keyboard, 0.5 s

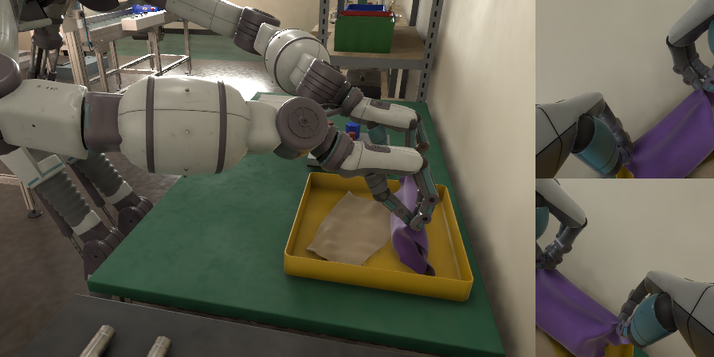R 242 389 598, 42 90 -9, 90 -42 -7, 0, tips 24 54 152, 30 71 153, 5 61 155. L 293 388 785, 42 90 -10, -84 43 34, 0, tips 21 -47 152, 29 -58 153, 6 -59 153. Base. Camera 1303, 0 47 88, 100 0 0

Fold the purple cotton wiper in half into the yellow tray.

R> a28 f11 w6 L> a23 f11 w6
